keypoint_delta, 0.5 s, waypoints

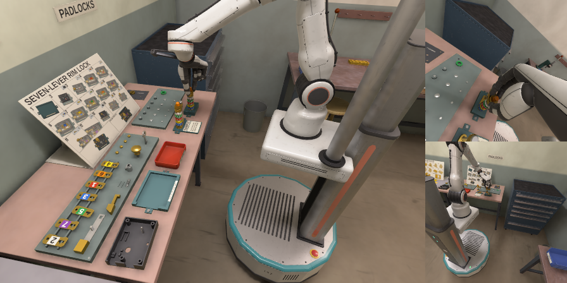R -91 497 951, 1 100 3, 22 -3 98, 19, tips 22 46 176, 34 85 178, 8 87 178, -14 61 80, -31 59 73. Base. Camera 1443, 2 65 76, 100 -3 0

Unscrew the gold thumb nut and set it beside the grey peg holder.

R507498500515500519470501482t498510498i499496499m500496498r499500500l501499500
